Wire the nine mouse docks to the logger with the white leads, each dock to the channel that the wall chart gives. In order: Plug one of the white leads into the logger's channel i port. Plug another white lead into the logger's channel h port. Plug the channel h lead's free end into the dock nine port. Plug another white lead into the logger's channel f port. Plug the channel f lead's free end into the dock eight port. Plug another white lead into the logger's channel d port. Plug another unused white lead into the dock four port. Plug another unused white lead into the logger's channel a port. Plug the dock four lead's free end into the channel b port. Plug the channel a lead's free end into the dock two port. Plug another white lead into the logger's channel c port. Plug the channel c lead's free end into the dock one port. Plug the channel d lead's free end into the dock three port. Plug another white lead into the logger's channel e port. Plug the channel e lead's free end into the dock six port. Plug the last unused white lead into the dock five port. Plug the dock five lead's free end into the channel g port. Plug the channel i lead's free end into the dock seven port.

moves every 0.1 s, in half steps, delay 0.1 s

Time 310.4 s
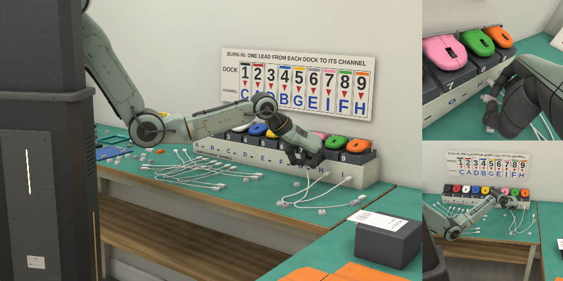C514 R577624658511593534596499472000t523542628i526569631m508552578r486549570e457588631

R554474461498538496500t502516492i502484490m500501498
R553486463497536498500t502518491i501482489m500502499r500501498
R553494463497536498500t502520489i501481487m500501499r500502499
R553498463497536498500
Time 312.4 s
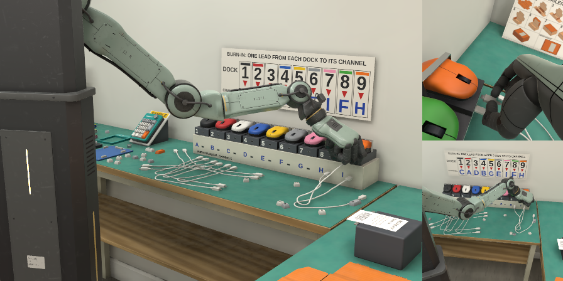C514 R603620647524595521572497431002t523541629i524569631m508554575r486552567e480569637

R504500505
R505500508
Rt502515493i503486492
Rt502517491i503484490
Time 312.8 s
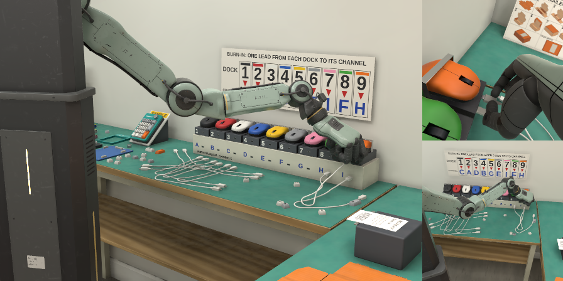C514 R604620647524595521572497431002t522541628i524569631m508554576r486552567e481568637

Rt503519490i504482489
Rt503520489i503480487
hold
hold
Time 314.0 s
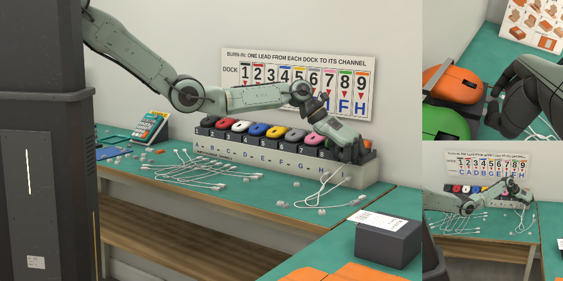C514 R605620649526594521566498425000t520542628i524569632m508554576r486552567e483566639

hold
R503500507t503510495i502489494
R500500504t501500500i500499500
R499502502t500499500i500501500
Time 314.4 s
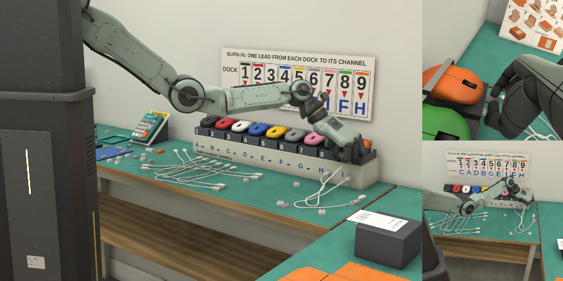C514 R605620649527594521567498425001t520542628i524570632m508554576r486552567e482566639

R497502501
Rt500498500i500501500
R497498498
R497488498t500496500i499503499
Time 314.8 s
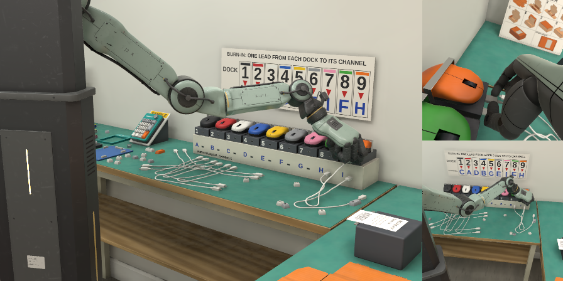C514 R604620649526594521567498426004t520540628i524572632m508554576r486552567e482567639

R494478498t500497500i499503499
R478476507502500501500t500499500m500500501r500500501
R461482520t501500500m500499506r500498505
R437492535502498501500i500500499m500499507r500499506
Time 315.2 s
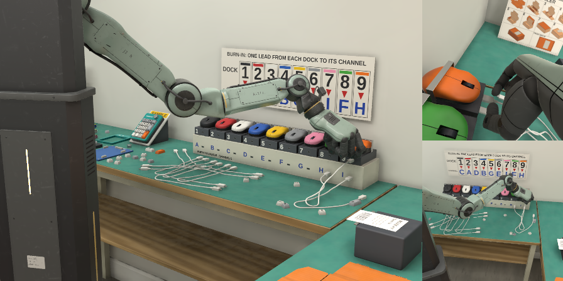C514 R600616651526594522567499426008t520538628i523575631m508554577r486552569e478571639

R418498545t502500500m500500507r500499506
R409500548502498501500m500500507r500499506
R408500550m500500506r500498505
R408504550503500502500m500500503r500498505
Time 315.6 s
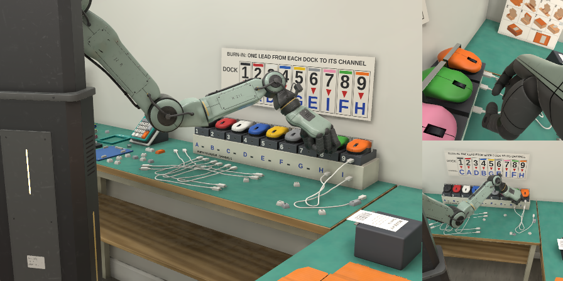C514 R581615661526594523568500426007t522538628i524575630m508553587r487549577e463583641

R410508551m500500502
R411514549502498504500m500500502
R411520549
R411526549
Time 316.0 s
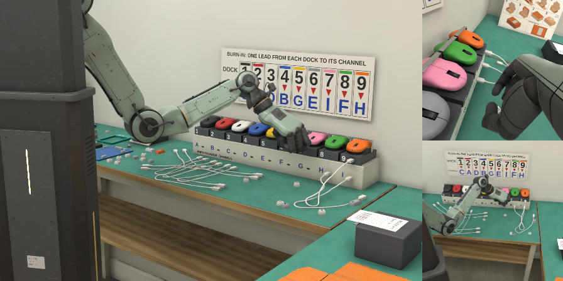C514 R561618672525594525568502427007t522538628i524575630m508553589r486548580e448590643

R411528549502498504500
R412528548
R412528548503498502500
R412530548
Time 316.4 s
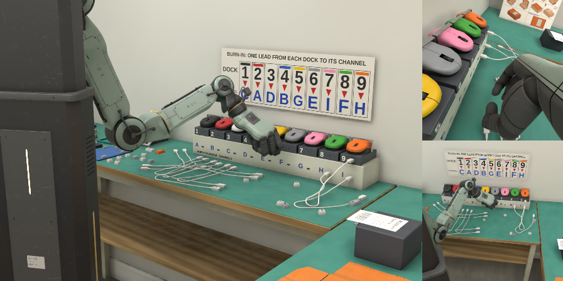C514 R542624682524593527569503427007t522538628i524575630m508553589r486548580e435595642

R412530548
R412528548502498504500
R418526545
R433522537
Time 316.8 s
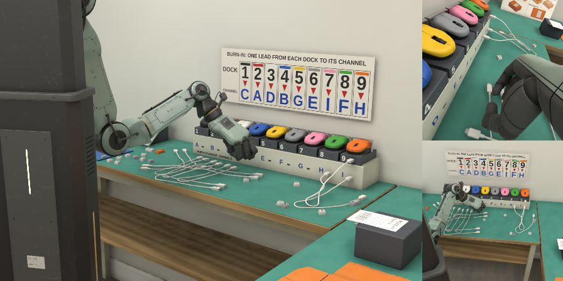C514 R523630692523593528569505428007t522538628i524575630m508553589r486548580e424598639

R449516527503498502500
R472510513
R492504505
hold
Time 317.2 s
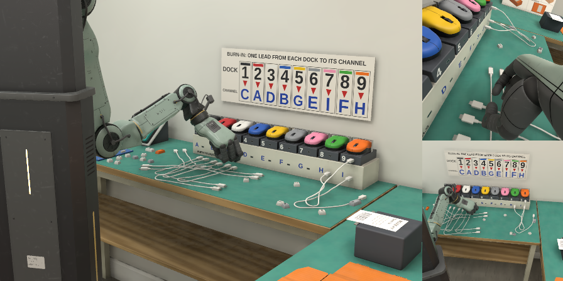C514 R516632696522593529570506428007t522538628i524575630m508553589r486548580e421599638

hold
R510520514
R518538524
R516542523
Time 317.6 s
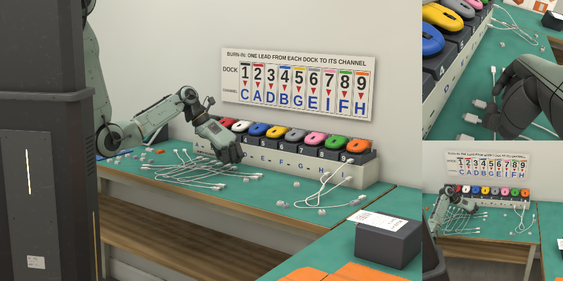C514 R518637699521593529570506428007t522538628i524575630m508553589r486548580e423598640

R511536512
R508520498500506500500
R509504489500514500500
R511500486500518500500
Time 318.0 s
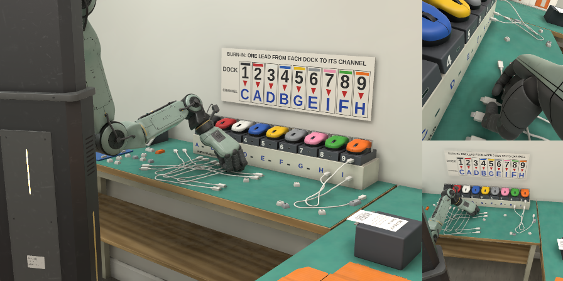C514 R520641699523593528566507425007t522538628i524575630m508553589r486548580e425598642

R511502486498516499500
R507504493
R500506500500500500500
Rt500500501
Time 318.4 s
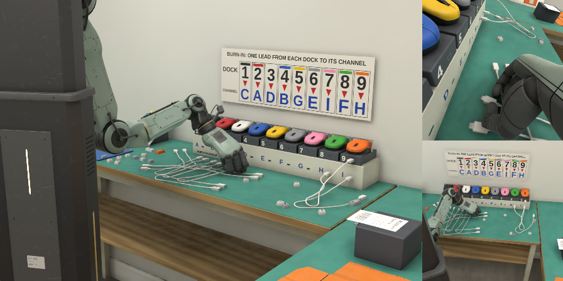C514 R522642698525593526561506421007t522538628i524575631m508553589r486548580e426597643

hold
R499502502i500499500
hold
hold
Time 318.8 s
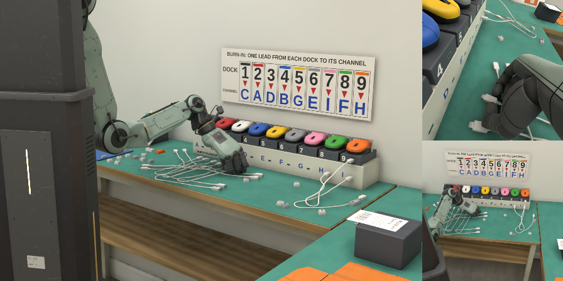C514 R522642698525593526561506421007t522538629i524575631m508553589r486548580e426597643

hold
Rt500502500i501497500
R499500502t500505500i501495500
hold
R500500500i500495500
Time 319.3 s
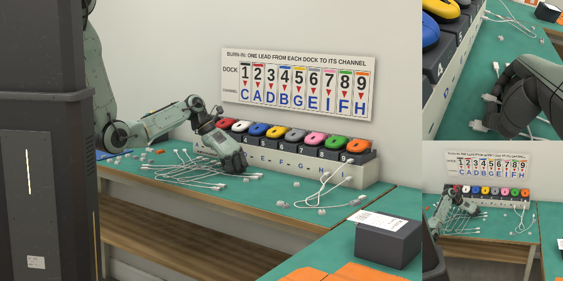C514 R521642698525593526561506421002t523541629i524571631m508553589r486548580e426597643

Rt500501499i500498499
Rt501509495i502491495m500499497r500500497
Rt502516490i503484490m500499496r500500496
Rt502519488i504482488
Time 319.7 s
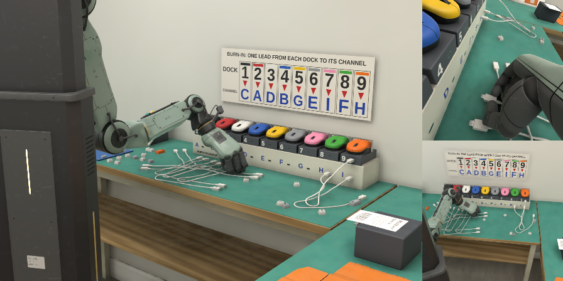C514 R521642698525593526561506421000t523542628i524570631m508552587r486548577e426597643

Rt502520489i504480488m500500496r500500496
Rt502517491i504483490m500500496
Rt502513494i503486493m500500496r500500497
Rt501509496i502490495m500500496r500501497
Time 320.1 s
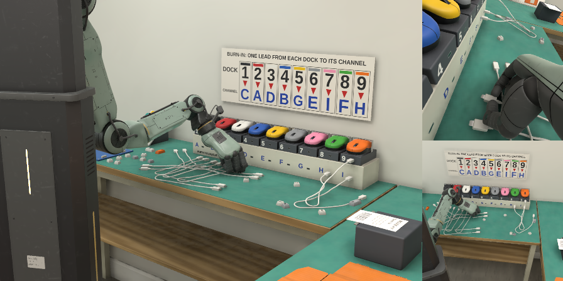C514 R522642698525593526561506421000t522542628i524570631m508552582r487548573e426597643

R500496500m500500496r500501497
R500488500m500500496r500501497
R504476498m500500497r500501497
R514462493500498500500
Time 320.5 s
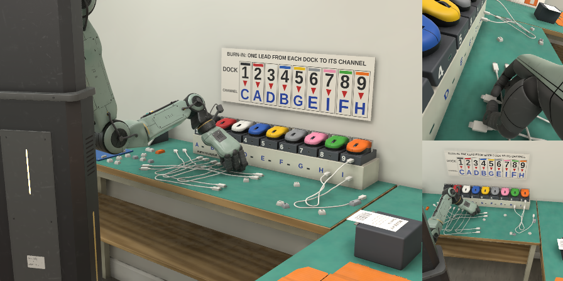C514 R522639697525593526561506421000t522542628i524570631m508552578r486550570e426597643

R529452485498496499500m500501498r500501498
R545444474497496498500
R558440466497496498500
R565440466497494498500
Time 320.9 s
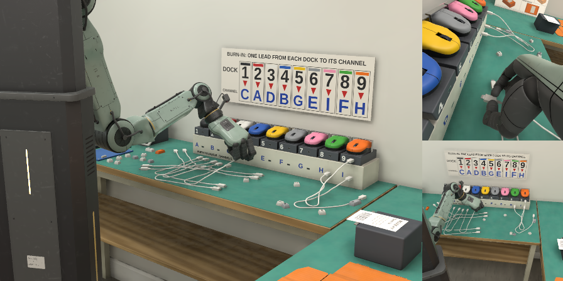C514 R533625691525593526564504423000t522542628i524570631m508553576r486551568e431596644

R567458463495494497500
R570498462496494495500
R568534461498494496500t501511495i502488494m500501500r500501500
R566550461498494496500t502514493i503486492
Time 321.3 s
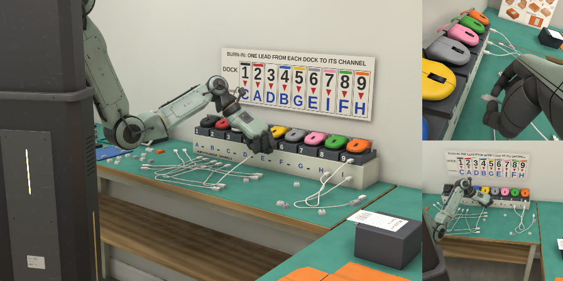C514 R546625684525594525567501426000t522542628i524570631m508553576r486551568e438594644

R558552466498494496500t502516492i503484491
R544542476498496496500t502518490i503482489
R527526484498498496500t503519489i504481488
R512512493t503520489i504480487
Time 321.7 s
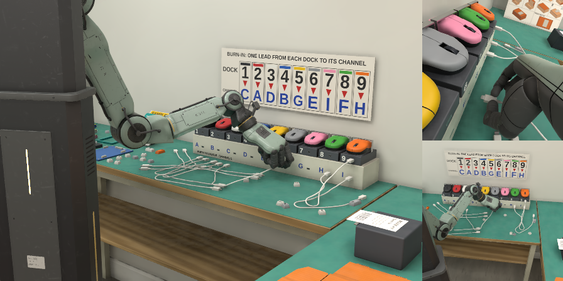C514 R557634678526594524570499429000t522543628i526570631m508554576r486552568e442593643

hold
Rt503516492i503484491m500500499r500501499
Rt502511494i502488493m500501498r500501498
Rt502509495i502490494m500500499
